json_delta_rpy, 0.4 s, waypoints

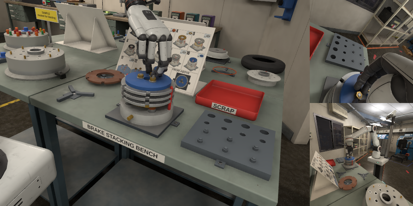R 560 -196 1035, 0 0 -100, -58 -82 0, 20, tips 21 46 177, 34 87 178, 9 87 178, -14 57 94, -30 56 84. Base. Camera -93 -377 1264, 86 22 -46, 28 -96 7

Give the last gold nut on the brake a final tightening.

{"arm": {"position": {"x": 0.7, "y": 0.6, "z": -1.7}, "rotation": {"roll": -0.4, "pitch": 0.3, "yaw": -5.0}, "grip": 0.05, "thumb": {"thumb_x": 0.0, "thumb_y": 6.0, "thumb_z": 0.0}, "index": {"index_x": 0.0, "index_y": -7.0, "index_z": 0.1}, "middle": {"middle_x": 0.0, "middle_y": -6.0, "middle_z": 0.0}, "ring": {"ring_x": -0.1, "ring_y": -0.1, "ring_z": 0.0}, "little": {"little_x": -0.4, "little_y": 0.1, "little_z": -0.2}}, "base": {"forward": -0.1, "left": 0.0, "turn_left": 0.0}}
